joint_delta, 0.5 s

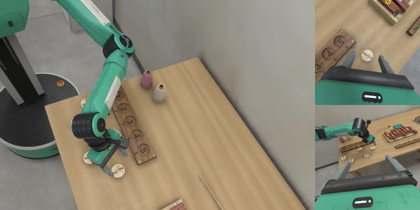R joints 44 34 -17 112 -97 81 -20, 606 -153 286, 35 79 -51, 92 -39 3, 110. L joints 64 17 -61 77 -145 92 67, 767 120 86, 44 16 -88, 36 -93 1, 72. Torso joints 616. Camera 959 -1 892, -31 40 -86, 61 78 14

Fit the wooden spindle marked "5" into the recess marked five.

R501500500500500501501500 L585532396560601617785500 T499
